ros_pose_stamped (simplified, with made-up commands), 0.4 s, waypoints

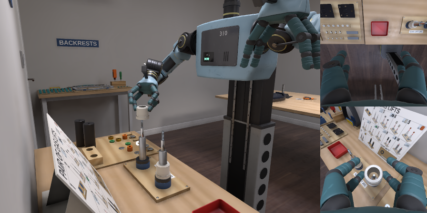R 419 -72 254, 56 57 -60, 71 -70 0, 56, tips 19 -36 131, 19 36 131, -19 27 132, -19 -28 132. L 321 371 412, 0 0 -100, 0 -100 0, 112, tips 19 66 131, 19 -66 131, -19 -66 131, -19 66 131. Base. Camera 758 632 416, -50 -84 -21, -86 51 0
right_pose: {position: {x: 0.4189, y: -0.0722, z: 0.2544}, orientation: {x: -0.826, y: -0.345, z: -0.411, w: 0.174}}
right_gripper: {position: 0.0559}
right_thumb: {thumb_x: 0.0185, thumb_y: -0.0363, thumb_z: 0.1308}
right_index: {index_x: 0.0186, index_y: 0.0358, index_z: 0.1308}
right_middle: {middle_x: -0.0186, middle_y: 0.0271, middle_z: 0.1315}
right_ring: {ring_x: -0.0186, ring_y: -0.0275, ring_z: 0.1318}
left_pose: {position: {x: 0.3207, y: 0.3711, z: 0.4121}, orientation: {x: 1.000, y: 0.000, z: -0.001, w: 0.000}}
left_gripper: {position: 0.1117}
left_thumb: {thumb_x: 0.0186, thumb_y: 0.0661, thumb_z: 0.1311}
left_index: {index_x: 0.0186, index_y: -0.0661, index_z: 0.1310}
left_middle: {middle_x: -0.0186, middle_y: -0.0661, middle_z: 0.1310}
left_ring: {ring_x: -0.0186, ring_y: 0.0661, ring_z: 0.1310}
base: {forward: 0.0000, left: 0.0000, turn_left: 0.000}

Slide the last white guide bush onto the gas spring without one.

right_pose: {position: {x: 0.4246, y: -0.0678, z: 0.1510}, orientation: {x: -0.826, y: -0.344, z: -0.411, w: 0.174}}
right_gripper: {position: 0.0562}
right_thumb: {thumb_x: 0.0185, thumb_y: -0.0365, thumb_z: 0.1309}
right_index: {index_x: 0.0186, index_y: 0.0362, index_z: 0.1309}
right_middle: {middle_x: -0.0186, middle_y: 0.0116, middle_z: 0.1275}
right_ring: {ring_x: -0.0186, ring_y: -0.0127, ring_z: 0.1285}
base: {forward: -0.0001, left: -0.0002, turn_left: 0.000}
